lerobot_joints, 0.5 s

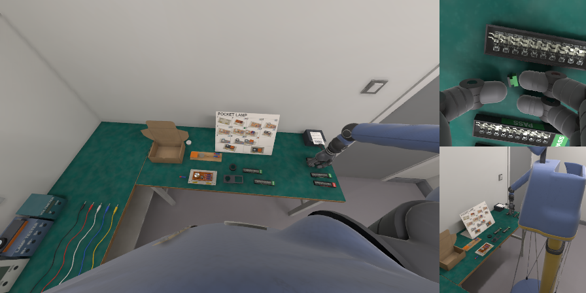R joints 74 75 -118 88 -47 -3 -165, 543 -714 11, -1 1 -100, -2 -100 -1, 12, tips 0 -18 158, 15 16 160, -15 16 160. Torso joints 891. Base. Head -5 55. Camera 127 -17 935, 57 -4 -82, -9 -100 -1
{"j1.pos": 73.9, "j2.pos": 74.6, "j3.pos": -117.9, "j4.pos": 88.4, "j5.pos": -46.7, "j6.pos": -3.1, "j7.pos": -165.4, "grip.pos": 8, "thumb_x.pos": 0.0, "thumb_y.pos": -18.1, "thumb_z.pos": 158.5, "index_x.pos": 15.2, "index_y.pos": 16.0, "index_z.pos": 160.0, "middle_x.pos": -15.2, "middle_y.pos": 16.0, "middle_z.pos": 160.0, "t1.pos": 890.7, "forward.pos": 0.0, "left.pos": 0.0, "turn_left.pos": 0.0, "pan.pos": -5.0, "tilt.pos": 55.0}

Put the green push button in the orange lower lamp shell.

{"j1.pos": 73.7, "j2.pos": 74.5, "j3.pos": -117.9, "j4.pos": 88.3, "j5.pos": -46.4, "j6.pos": -3.1, "j7.pos": -165.4, "grip.pos": 1, "thumb_x.pos": 0.0, "thumb_y.pos": -12.1, "thumb_z.pos": 158.5, "index_x.pos": 15.2, "index_y.pos": 11.0, "index_z.pos": 160.0, "middle_x.pos": -15.2, "middle_y.pos": 11.0, "middle_z.pos": 160.0, "t1.pos": 890.7, "forward.pos": 0.0, "left.pos": 0.0, "turn_left.pos": 0.0, "pan.pos": -5.0, "tilt.pos": 55.0}
